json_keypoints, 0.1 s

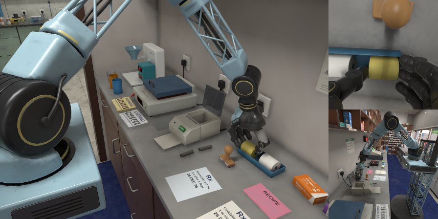R 753 99 56, 26 2 -97, -8 100 0, 54, tips 0 -39 176, 30 38 178, 0 38 178, -30 37 178. Camera 146 -476 613, 35 81 -46, 92 -40 -1
{"arm": {"points": [722.4, 97.5, 172.1, 756.1, 62.6, 56.3, 750.4, 136.1, 56.0], "thumb": [0.0, -39.2, 176.2], "index": [30.3, 38.3, 178.2], "middle": [0.0, 37.8, 178.2], "ring": [-30.3, 36.7, 178.1]}}

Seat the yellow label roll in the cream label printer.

{"arm": {"points": [722.4, 97.4, 172.1, 755.5, 70.4, 56.3, 751.0, 128.0, 56.0], "thumb": [0.0, -31.2, 174.2], "index": [30.3, 34.3, 177.2], "middle": [0.0, 33.8, 177.2], "ring": [-30.3, 33.7, 177.1]}}
